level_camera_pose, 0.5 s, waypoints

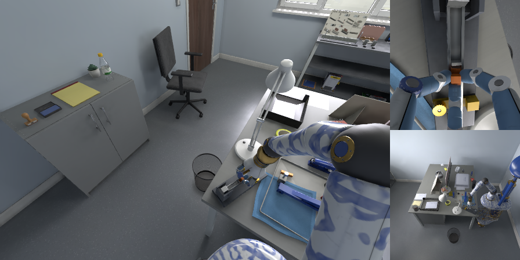R 222 694 369, -21 98 5, -2 -6 100, 10, tips 0 -12 147, 13 7 146, -10 6 146. Base. Head 31 46. Camera 764, 0 72 70, 100 0 0
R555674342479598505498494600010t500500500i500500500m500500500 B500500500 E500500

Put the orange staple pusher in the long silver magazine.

R555674343485599495498505600000t501511494i486489490m509495495
